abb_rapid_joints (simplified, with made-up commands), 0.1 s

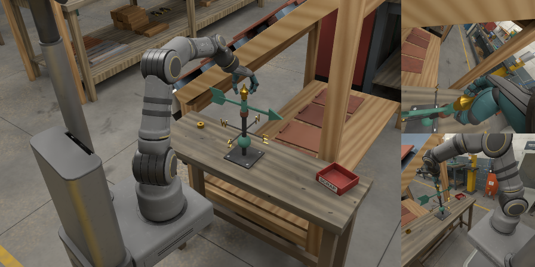R joints -35 22 -15 89 -29 52 70, 547 130 1042, -1 2 -100, 84 -54 -2, 37, tips 13 14 104, 18 64 105, 4 64 105. Torso joints 550. Base. Camera -363 -721 1758, 51 63 -58, 74 -67 -6
MoveAbsJ [-35.4,21.5,-14.9,88.5,-29.5,52.2,70.2], v10, fine, tool0;
g_MoveTo 37.4;
Set_thumb [12.8,14.3,104.5];
Set_index [18.0,64.0,105.4];
Set_middle [3.6,64.5,105.5];
Set_torso [550.1];
Set_base [0.0,0.0,0.0];

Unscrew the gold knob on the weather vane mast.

MoveAbsJ [-39.2,37.1,-19.8,66.5,-25.5,80.6,97.3], v1000, fine, tool0;
g_MoveTo 28.1;
Set_thumb [12.8,19.3,104.5];
Set_index [18.0,59.0,105.4];
Set_middle [3.6,59.5,105.5];
